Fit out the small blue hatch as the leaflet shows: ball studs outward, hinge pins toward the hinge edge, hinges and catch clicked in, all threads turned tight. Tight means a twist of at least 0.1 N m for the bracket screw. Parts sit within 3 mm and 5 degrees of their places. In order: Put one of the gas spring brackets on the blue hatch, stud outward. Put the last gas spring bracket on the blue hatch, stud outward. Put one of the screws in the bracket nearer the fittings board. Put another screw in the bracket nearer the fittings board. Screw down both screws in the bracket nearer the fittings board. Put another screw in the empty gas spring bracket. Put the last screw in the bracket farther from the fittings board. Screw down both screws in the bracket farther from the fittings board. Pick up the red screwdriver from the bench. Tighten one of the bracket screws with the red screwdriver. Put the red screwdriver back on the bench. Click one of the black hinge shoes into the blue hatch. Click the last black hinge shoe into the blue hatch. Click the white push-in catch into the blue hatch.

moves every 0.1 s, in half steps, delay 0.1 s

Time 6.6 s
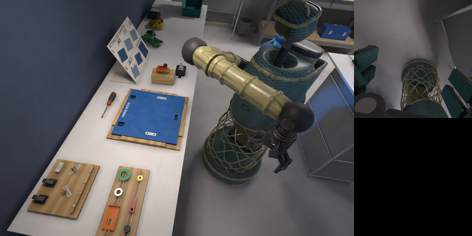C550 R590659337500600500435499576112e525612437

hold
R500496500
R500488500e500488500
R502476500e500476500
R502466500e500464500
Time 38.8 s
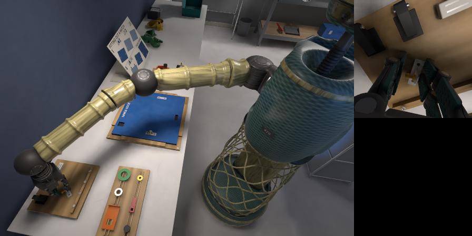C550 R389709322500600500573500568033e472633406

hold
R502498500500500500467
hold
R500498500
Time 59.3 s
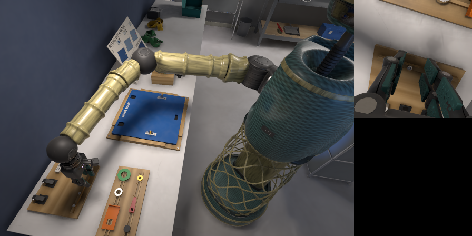C550 R415698329500600500486500401036e470625435

R502552500
R500534498e500520500
R502516500
hold
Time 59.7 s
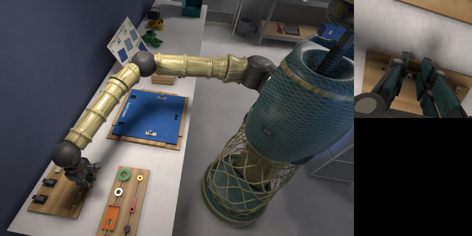C550 R415708329500600500486500401023e470630434

hold
R502498500500502500477
hold
hold
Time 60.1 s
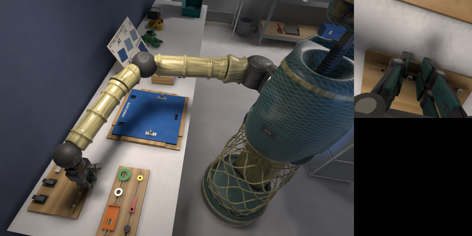C550 R415708329500600500485500401022e470630434

hold
hold
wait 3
R500488498
R500472498
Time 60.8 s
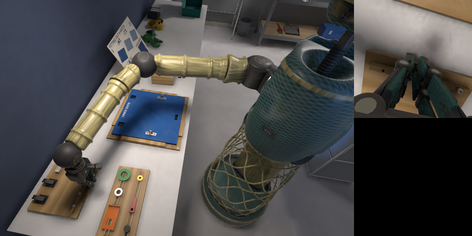C550 R415708329500600500485500401010e470630434

R502448500
R504430502500498500500e501472508
R507424507e502474516
R517434516500496500500
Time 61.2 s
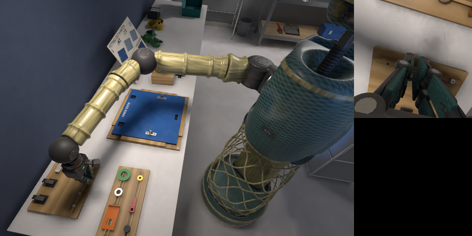C550 R415698329500600500486500401010e470625435

R537456534500490500500
R559476556500484500500e507486577
R575490574500482498500e512496600
R584496583500480498500e516502604
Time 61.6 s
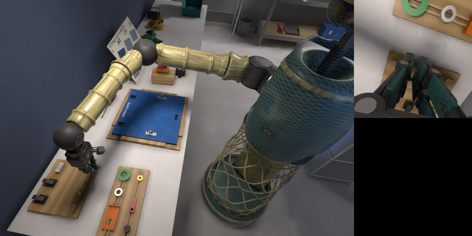C550 R423688337499600500493499400010e471620447

R590502587500476498500e522506609
R592502587500476498500e526508605
R590500587502476498500e530508601
R588500585502478498500e533506594
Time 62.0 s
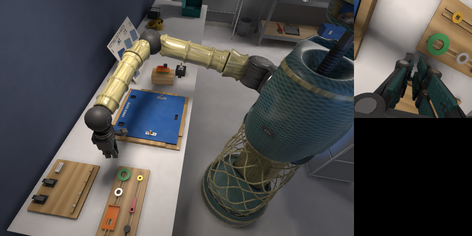C550 R442687355499600499510499400010e476621471

R590500585502478498500e539510598
R592500587500476498500
R590500587500476496500
R590502587502476496500
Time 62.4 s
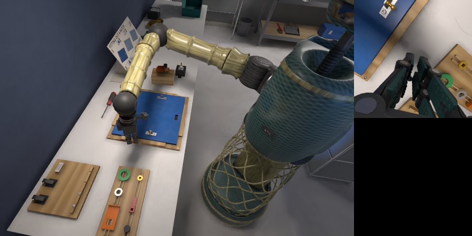C550 R463687376499600499529499404010e487623498

R588504585502478498500
R585506581502478498500e556522584
R570524567502482498500e548530567
R551544549502486498500e537526550
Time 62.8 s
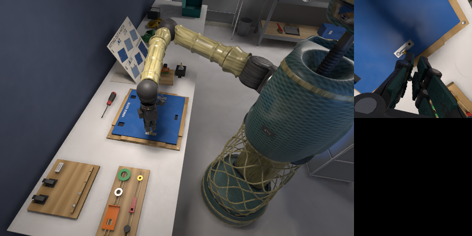C550 R482688394499600499544500410010e499628515

R530548527
R513538509
R504520500500498500500
R502506500
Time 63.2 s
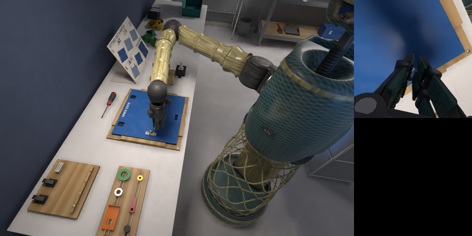C550 R487697400500600500548500412010e501630518

hold
hold
R496516496
R494532495
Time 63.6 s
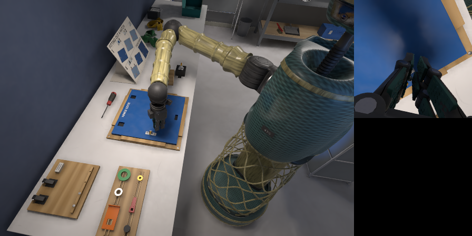C550 R487698400500600500549500413010e502630519

R494536495
R496530498
R500520498
R500510498
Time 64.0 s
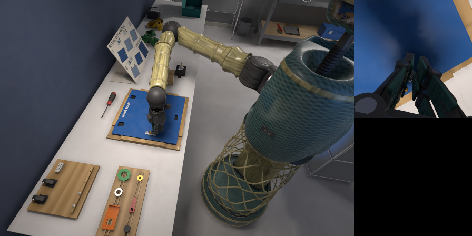C550 R486705399500600500549500413010e500631517

R500506500
R502506500500506500500
R502504496500528500500
R505504490500554500500
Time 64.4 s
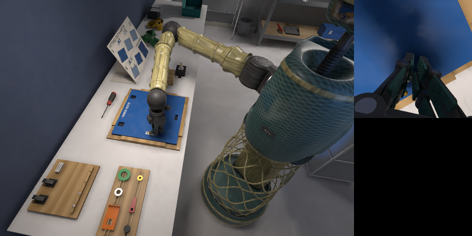C550 R486707399500600500547500412010e500631517

R503504486500576498500
R502504482500592498500
R500504482500598498500
R498502484498590500500e489508487
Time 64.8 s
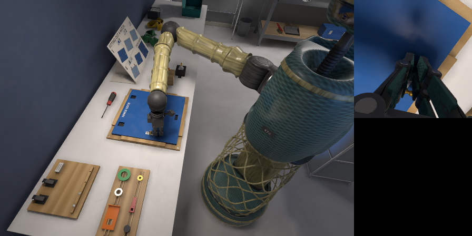C550 R486707396500600500497500400010e498630514

R499498490498556500500
R500494496498522500500
R502492500
R502492500500500500500
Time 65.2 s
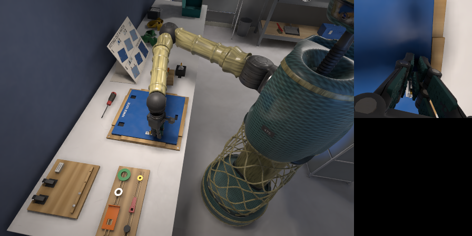C550 R486707394500600499455500411010e497631513

hold
hold
R502496498502500500510
R502498498502500500509
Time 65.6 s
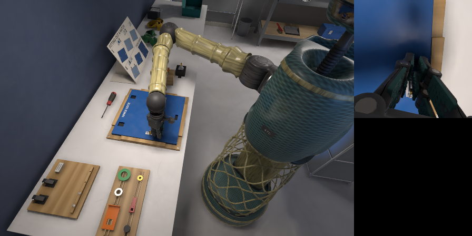C550 R486706394501600499455500411010e496631513

R500500498
hold
R500500500
hold
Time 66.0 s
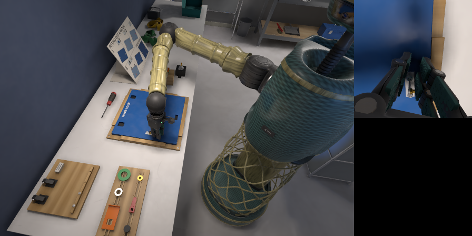C550 R486707394501600500455500411019e496631512

hold
hold
R502482498
R502466500500502500500
R500462502500510500500
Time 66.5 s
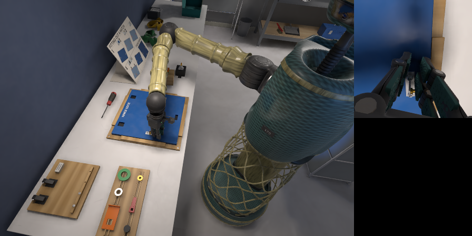C550 R486704394500600500455500411019e497630513

R496470504500520500540
R491484507500538500540
R487498513500554500540
R484502517500568500524
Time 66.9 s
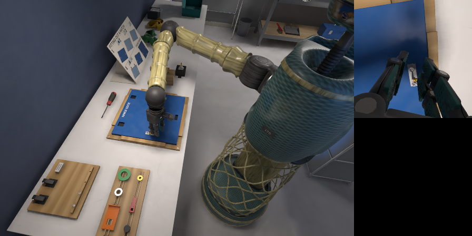C550 R485699395500600500441500419040e498629514

R484502519500576500500
R482502518500580500500
R482502516500580500500e511510515
R482502516500574500500
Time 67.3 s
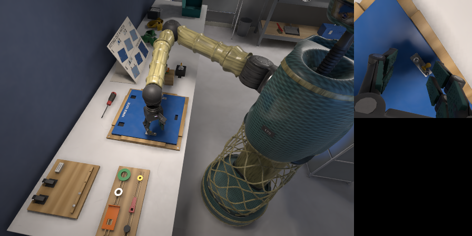C550 R481700399500600499407500463064e500629517

R485502515500564500500
R491500509500546500500
R495500506500528500500
R498500502502514500500
